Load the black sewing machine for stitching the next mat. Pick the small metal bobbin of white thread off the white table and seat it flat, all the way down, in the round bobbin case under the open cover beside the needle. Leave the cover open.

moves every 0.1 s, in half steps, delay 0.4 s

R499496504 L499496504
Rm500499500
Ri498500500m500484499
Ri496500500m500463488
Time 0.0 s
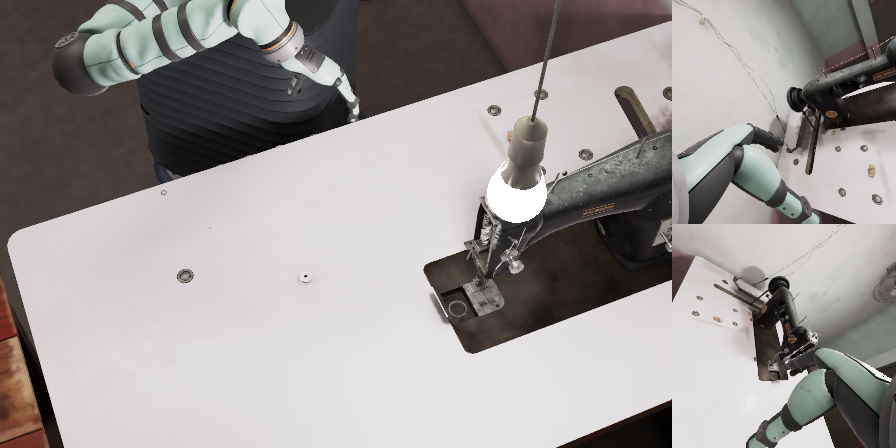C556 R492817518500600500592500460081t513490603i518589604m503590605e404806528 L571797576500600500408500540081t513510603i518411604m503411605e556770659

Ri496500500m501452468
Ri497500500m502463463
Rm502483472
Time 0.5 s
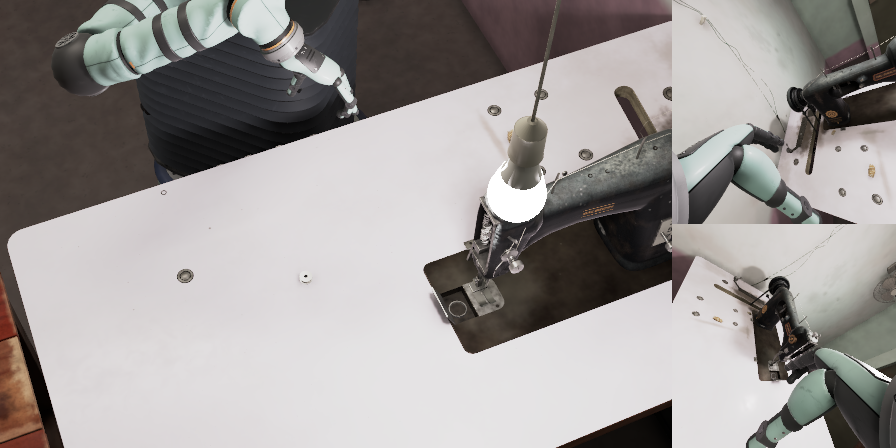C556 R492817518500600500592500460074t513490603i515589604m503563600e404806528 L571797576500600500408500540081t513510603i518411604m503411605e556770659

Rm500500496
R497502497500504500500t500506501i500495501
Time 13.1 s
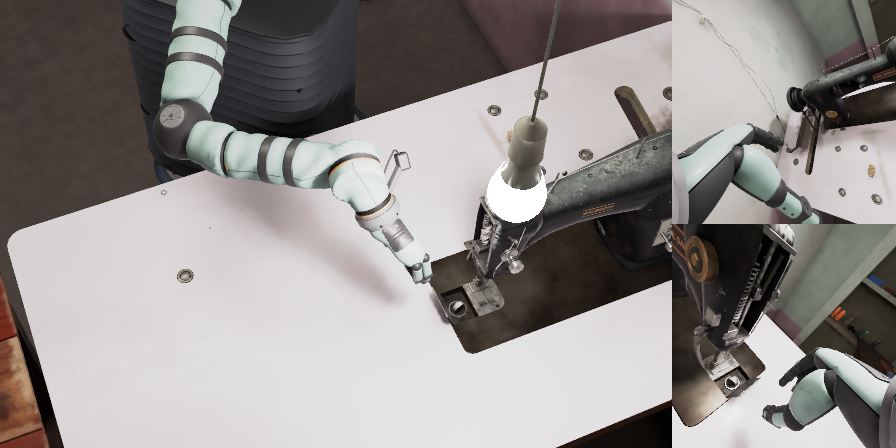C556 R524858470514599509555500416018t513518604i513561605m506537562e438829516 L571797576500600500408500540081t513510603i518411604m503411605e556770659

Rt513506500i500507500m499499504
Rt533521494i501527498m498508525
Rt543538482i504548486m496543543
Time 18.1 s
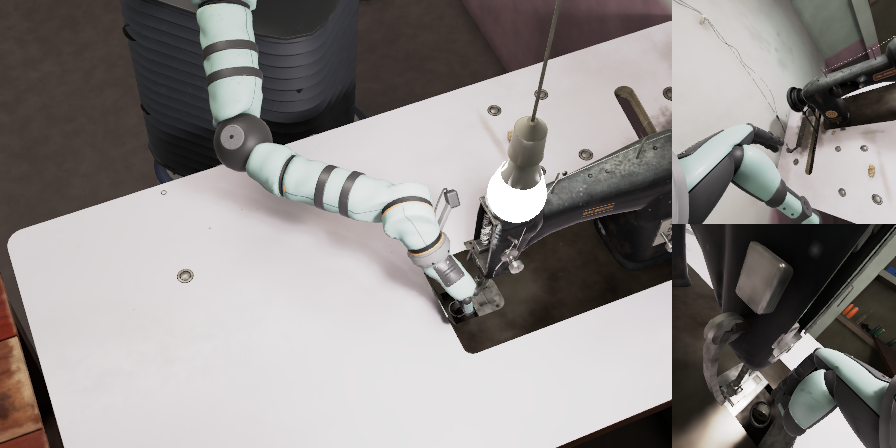C556 R546880469517598512555500416000t518537568i515539604m505537563e460842520 L571797576500600500408500540081t513510603i518411604m503411605e556770659

hold
R493494510
R488494519
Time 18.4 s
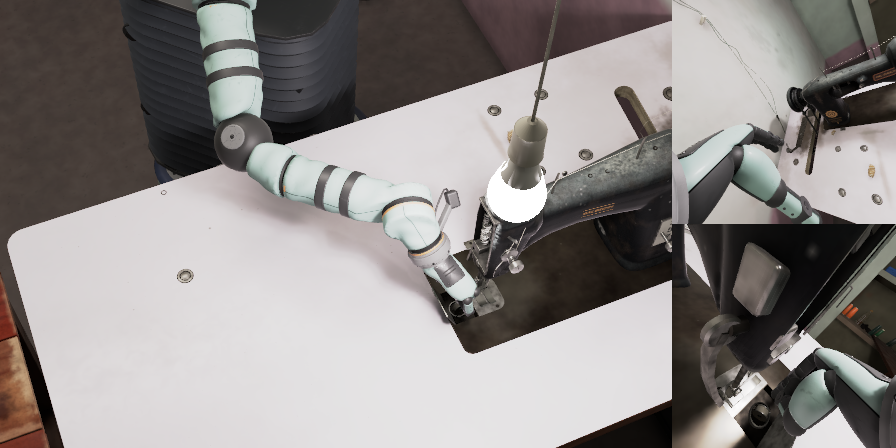C556 R546880469517598511555500416000t518537568i515539604m505537563e460842520 L571797576500600500408500540081t513510603i518411604m503411605e555770659

R484502524
R482508526
R486516517
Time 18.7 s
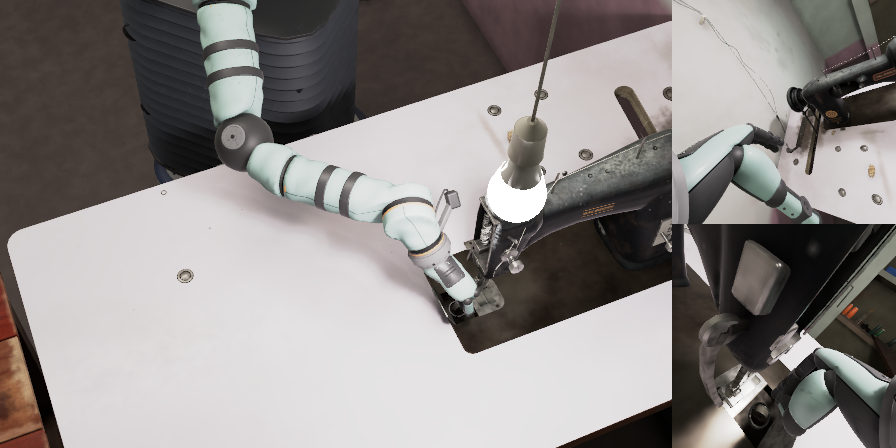C556 R546880469517598511555500416000t518537568i515539604m505537563e459842519 L571797576500600500408500540081t513510603i518411604m503411605e556770659

R493522508
R498520506
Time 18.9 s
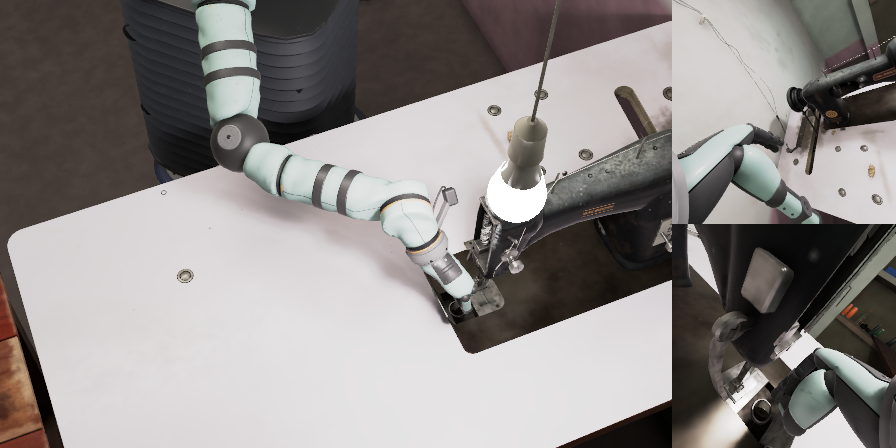C556 R545880470517598511555500416000t518537568i515539604m505537563e458842519 L571797576500600500408500540081t513510603i518411604m503411605e556770659

R499512504500502500500
R500502500
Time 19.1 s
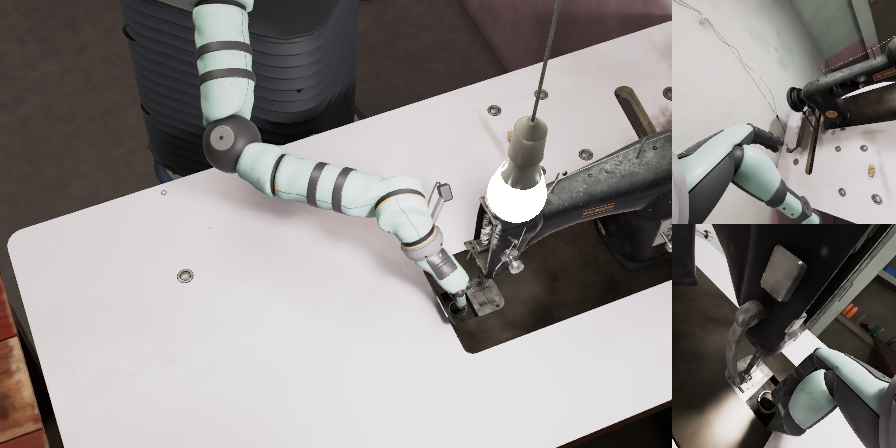C556 R543881473517598511555500416000t518537568i515539604m505537563e455843520 L571797576500600500408500540081t513510603i518411604m503411605e556770659

R503496497
R506496495
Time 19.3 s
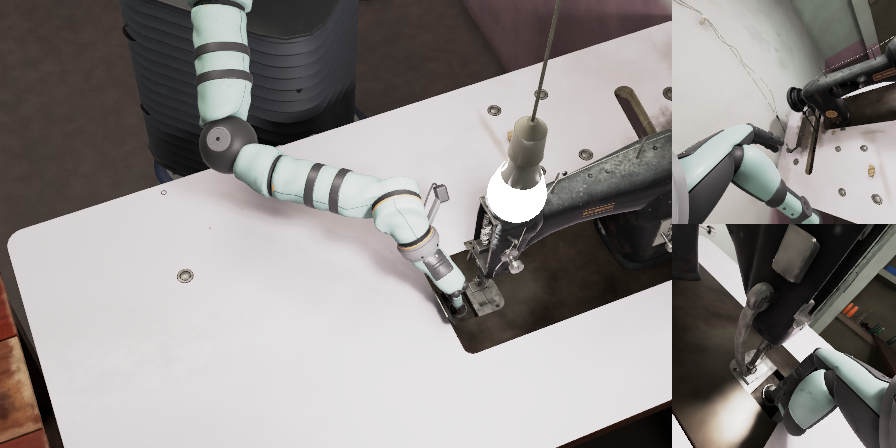C556 R542885474517598511555500416000t518537568i515539604m505537563e454845520 L571797576500600500408500540081t513510603i518411604m503411605e556770659

R504496495
R504494495
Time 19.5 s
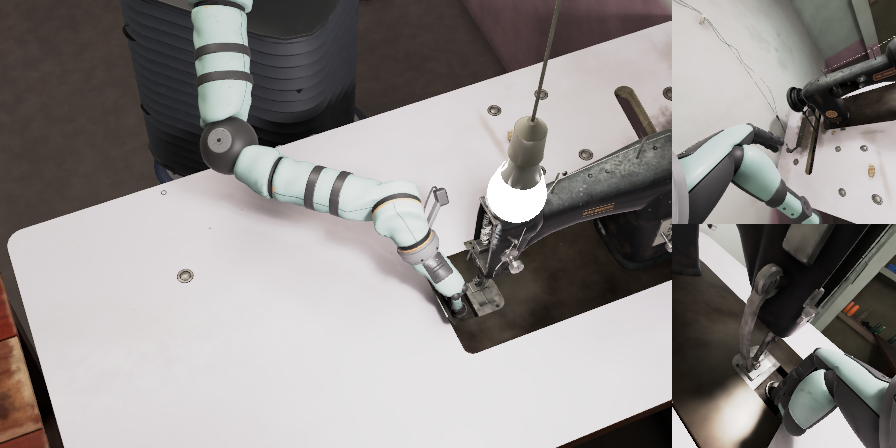C556 R542886474517598511554500416000t518537568i515539604m505537563e454846521 L571797576500600500408500540081t513510603i518411604m503411605e556770659

R504494495
R503494497
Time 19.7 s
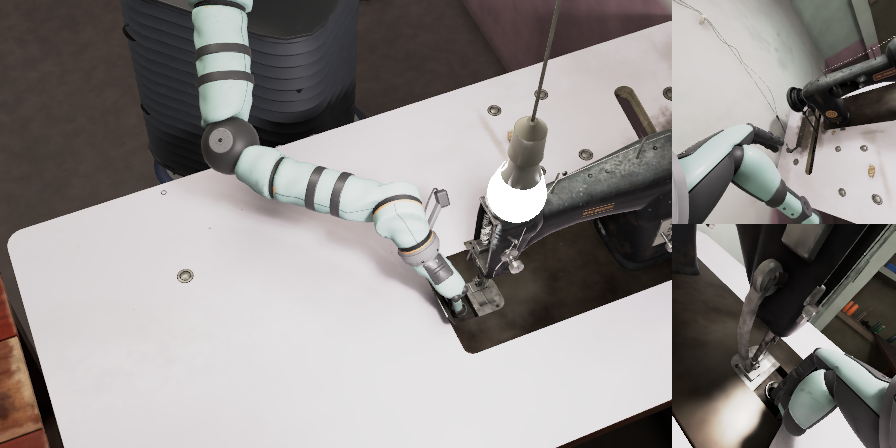C556 R543886473517598511554500416000t518537568i515539604m505537563e455846521 L571797576500600500408500540081t513510603i518411604m503411605e556770659

R503494497
R503488499
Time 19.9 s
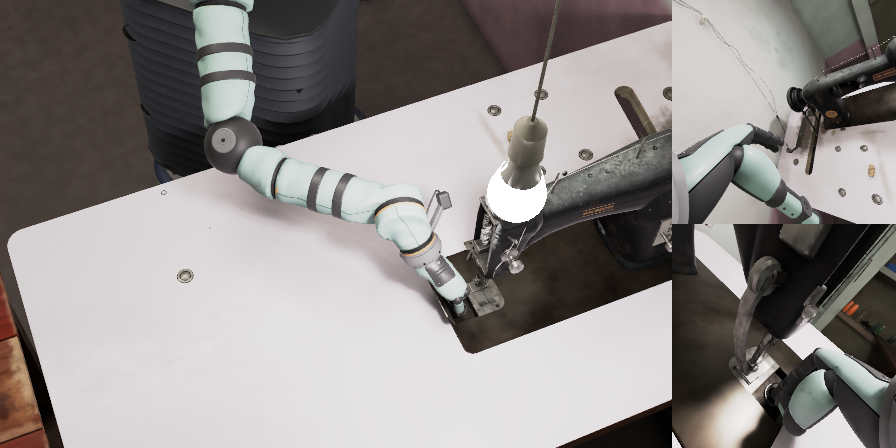C556 R543886472517598511554500416000t518537568i515539604m505537563e456845521 L571797576500600500408500540081t513510603i518411604m503411605e556770659

R500480500
R501476496
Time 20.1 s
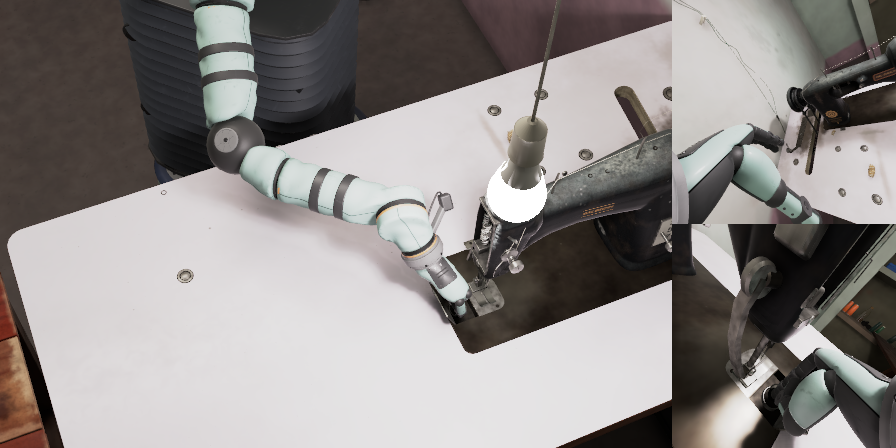C556 R544886471517598511554500416000t518537568i515539604m505537563e457845521 L571797576500600500408500540081t513510603i518411604m503411605e556770659

R504476493
R507480492
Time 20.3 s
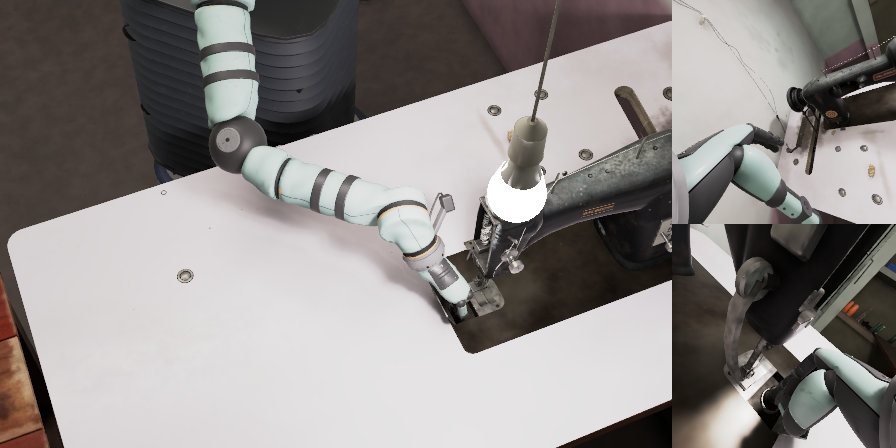C556 R544886471517598511554500416000t518537568i515539604m505537563e458845521 L571797576500600500408500540081t513510603i518411604m503411605e556770659

R509486492
R506492495
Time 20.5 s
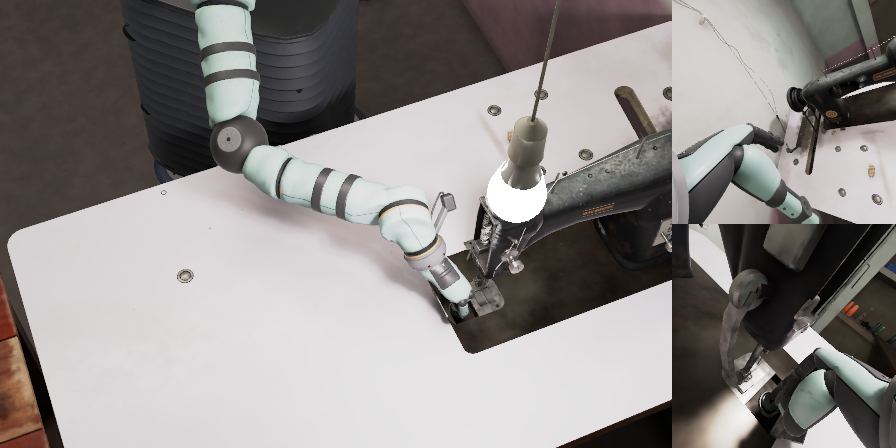C556 R545885471517598511554500416000t518537568i515539604m505537563e458844520 L571797576500600500408500540081t513510603i518411604m503411605e556770659

hold
R497494501
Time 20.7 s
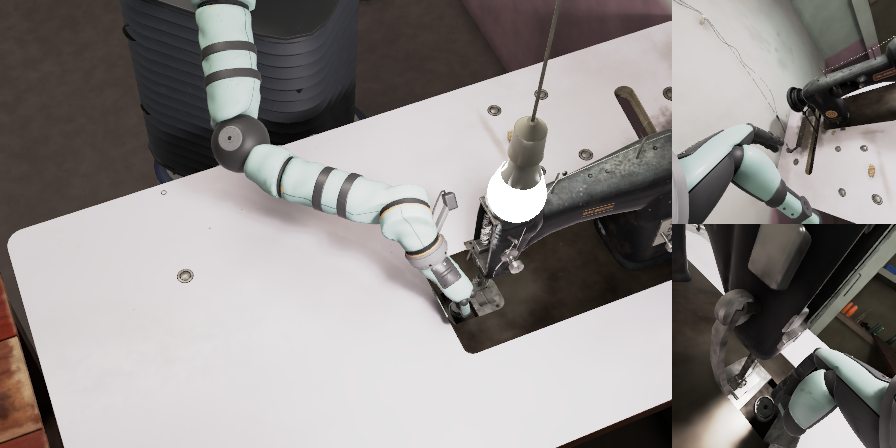C556 R545882469517598511554500416000t518537568i515539604m505537563e459843520 L571797576500600500408500540081t513510603i518411604m503411605e556770659

hold
R499496502
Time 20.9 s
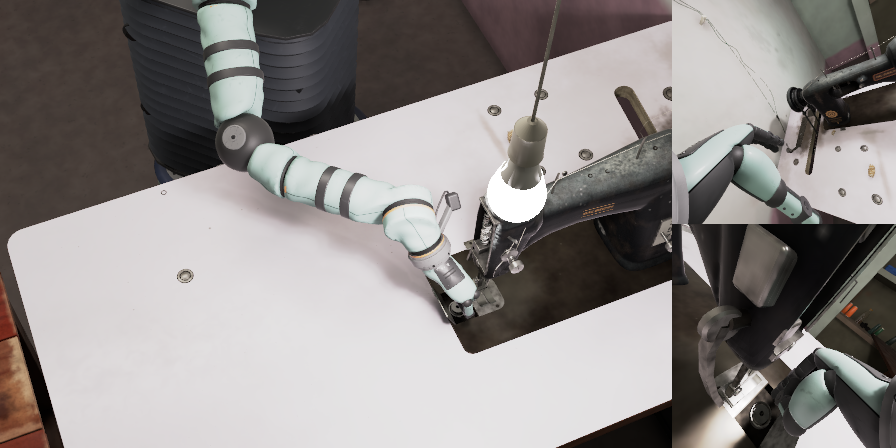C556 R547881468517598511554500416000t518537568i515539604m505537563e461842520 L571797576500600500408500540081t513510603i518411604m503411605e556770659

hold
hold
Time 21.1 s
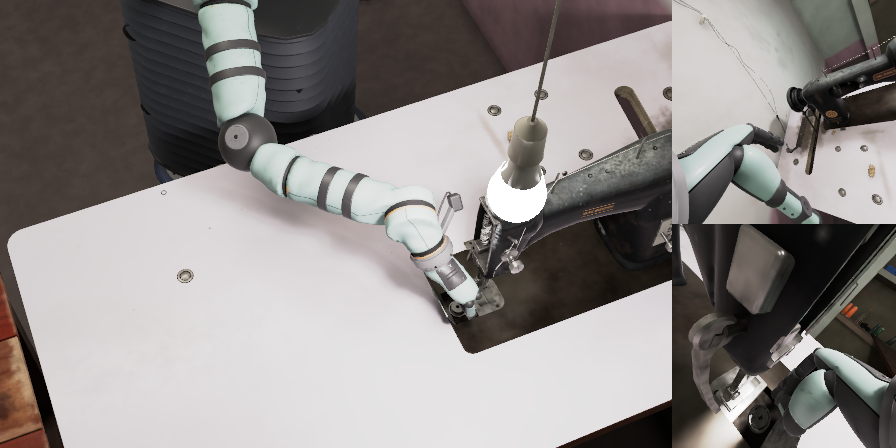C556 R547881468517598511554500416000t518537568i515539604m505537563e461842520 L571797576500600500408500540081t513510603i518411604m503411605e555770659

hold
R495486503
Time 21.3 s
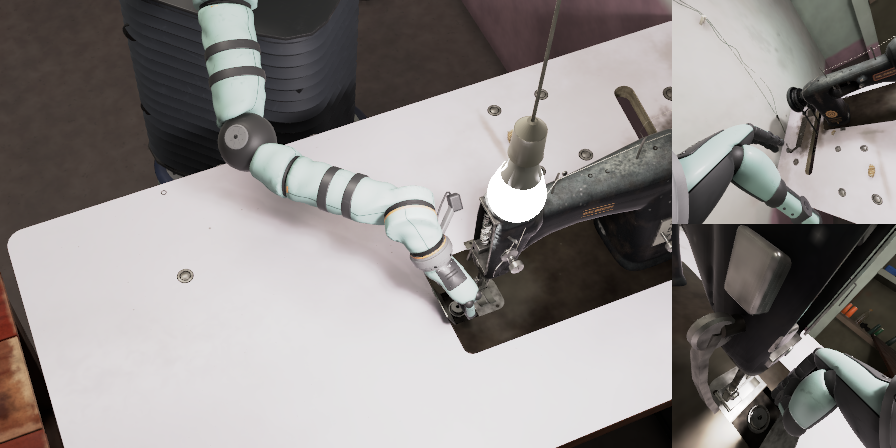C556 R547881468517598511554500416000t518537568i515539604m505537563e462842520 L571797576500600500408500540081t513510603i518411604m503411605e555770659

R491474501
R485460502
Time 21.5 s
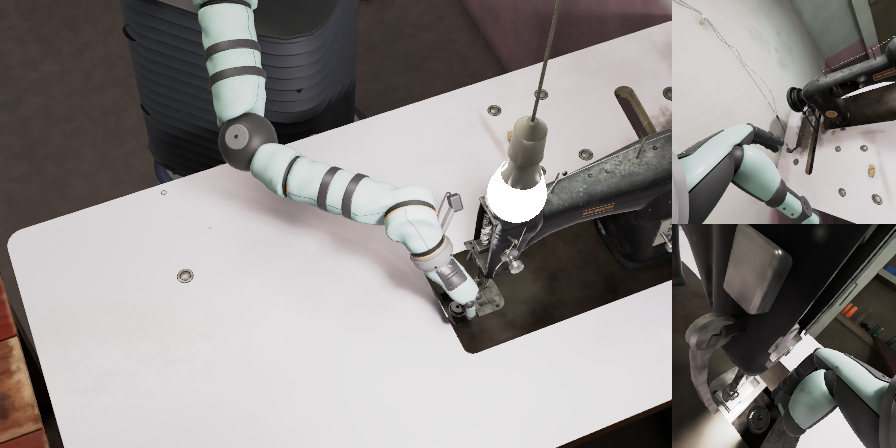C556 R547881468517598511554500416000t518537568i515539604m505537563e462842520 L571797576500600500408500540081t513510603i518411604m503411605e556770659

R479450502
R466442500
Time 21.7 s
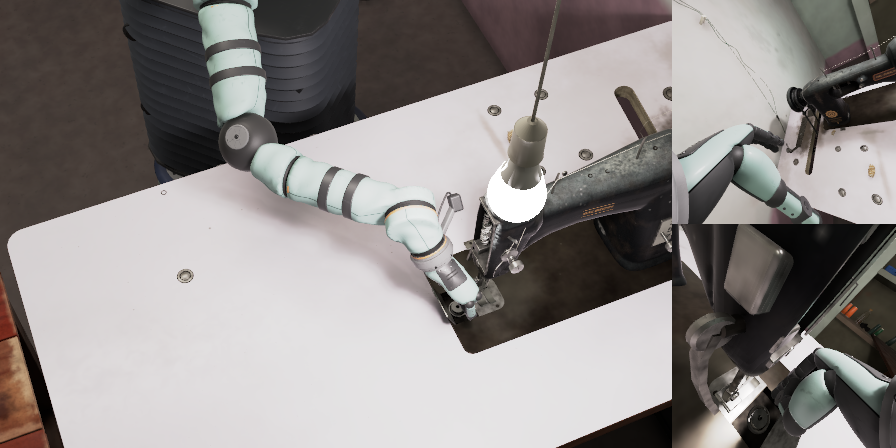C556 R547880468517598511554500416000t518537568i515539604m505537563e461842520 L571797576500600500408500540081t513510603i518411604m503411605e556770659

R456440501
R451448502
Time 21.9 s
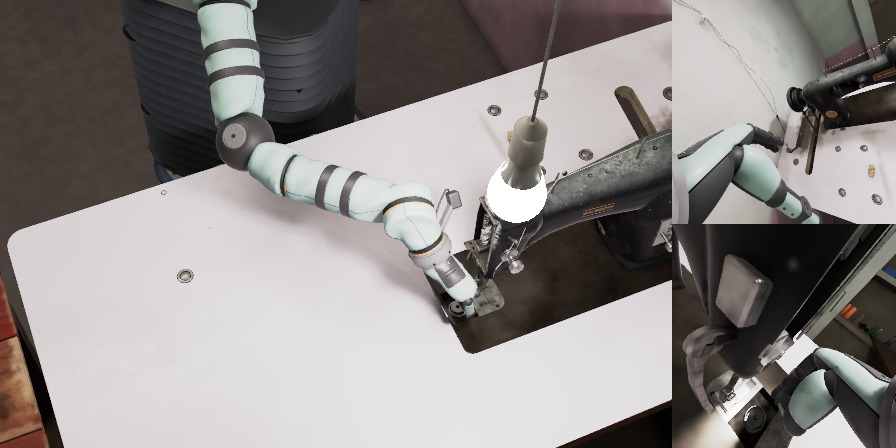C556 R545876467517598511554500416000t518537568i515539604m505537563e460841519 L571797576500600500408500540081t513510603i518411604m503411605e555770659

R451456502
R455464503
